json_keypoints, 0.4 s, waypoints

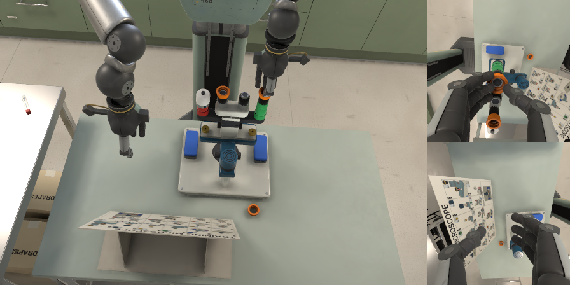R 602 -226 388, 1 0 -100, -100 0 -1, 45, tips 0 -32 145, 23 31 146, 0 31 146, -23 31 147. L 396 133 394, 2 0 -100, 100 0 2, 13, tips 0 16 143, 23 -17 146, 0 -15 145, -23 -17 146. Base. Camera 1100 -31 1182, -54 2 -84, -4 100 5
{"right": {"points": [600.5, -225.9, 508.1, 634.3, -226.6, 388.4, 569.2, -226.3, 387.7], "thumb": [0.0, -32.2, 144.9], "index": [23.0, 30.9, 146.5], "middle": [0.0, 30.7, 146.5], "ring": [-23.0, 30.8, 146.8]}, "left": {"points": [394.4, 133.2, 514.1, 413.0, 133.1, 394.3, 379.6, 133.1, 393.8], "thumb": [0.0, 16.1, 143.0], "index": [23.0, -16.9, 146.3], "middle": [0.0, -14.9, 145.5], "ring": [-23.0, -17.4, 146.4]}, "base": [0.0, 0.0, 0.000]}

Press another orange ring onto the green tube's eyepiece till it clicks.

{"right": {"points": [601.8, -225.9, 507.8, 635.7, -226.6, 388.1, 570.2, -226.4, 387.5], "thumb": [0.0, -32.3, 144.8], "index": [23.0, 30.3, 146.7], "middle": [0.0, 31.6, 146.4], "ring": [-23.0, 30.6, 147.0]}, "left": {"points": [394.8, 133.1, 503.4, 410.6, 133.3, 383.3, 377.6, 133.4, 383.5], "thumb": [0.0, 14.6, 142.8], "index": [23.0, -15.4, 145.8], "middle": [0.0, -15.9, 146.0], "ring": [-23.0, -14.9, 145.9]}, "base": [-0.2, -0.1, 0.000]}
